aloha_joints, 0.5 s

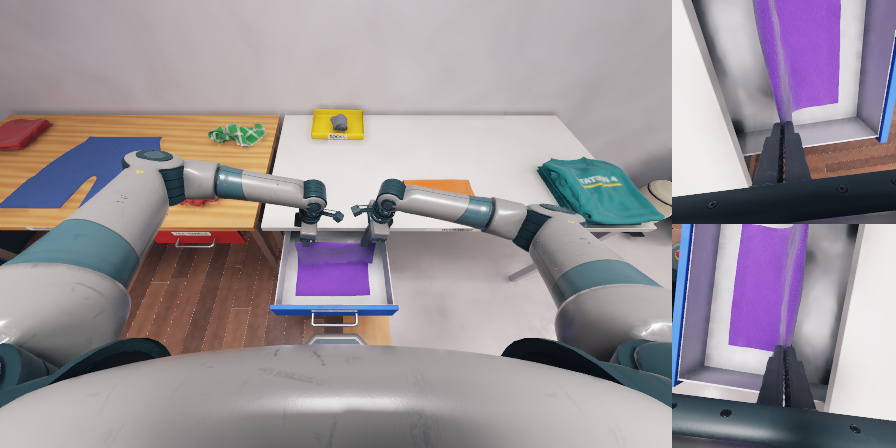R joints 53 34 -83 105 62 -76 -21, 506 -105 850, -3 17 -98, 100 1 -3, 4. L joints 70 22 -107 101 67 -82 -4, 506 109 850, -2 19 -98, -100 -1 2, 4. Torso joints 859. Base. Head 0 57. Camera 126 -1 1570, 54 0 -84, 0 -100 0
[1.230, 0.385, -1.864, 1.757, 1.166, -1.427, -0.078, 0.03, 0.931, 0.597, -1.440, 1.835, 1.088, -1.326, -0.366, 0.03, 0.859, 0.000, 0.000, 0.000, 0.001, 1.000]

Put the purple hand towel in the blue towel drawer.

[1.202, 0.354, -1.884, 1.636, 1.138, -1.366, -0.139, 0.00, 0.910, 0.564, -1.446, 1.715, 1.063, -1.263, -0.439, 0.00, 0.859, 0.000, 0.000, 0.000, -0.001, 0.999]
